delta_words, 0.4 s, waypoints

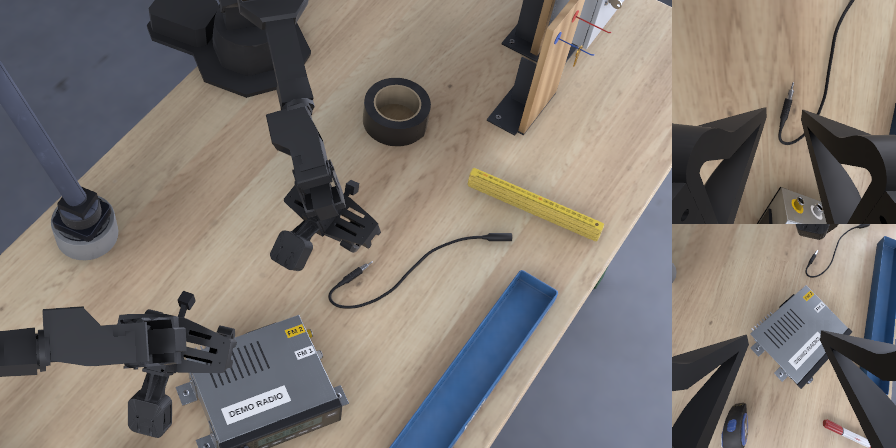R -128 1268 662, 29 84 47, 94 -16 -30, 66. L 68 1397 900, 27 96 8, 77 -17 -62, 32. Camera 1481, 3 83 56, 100 -4 0

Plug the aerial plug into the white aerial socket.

R right 0 L right 6 down 19 near 10 tipaway 6 cw 12 close 3
